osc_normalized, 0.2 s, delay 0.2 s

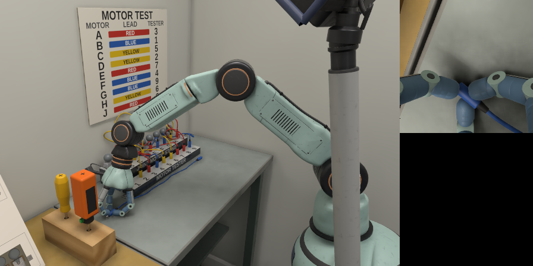R 519 317 3, 2 34 -94, -4 -94 -34, 11, tips 0 -16 131, 11 5 131, -11 5 131. Base. Camera -106 853 587, 48 -79 -37, -85 -53 3

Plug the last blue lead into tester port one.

[-0.002, -0.012, 0.050, 0.000, 0.000, 0.000, 1.00, 0.000, 0.000, 0.000, 0.000, 0.000, 0.000, 0.000, 0.000, 0.000, 0.000, 0.000, 0.000]
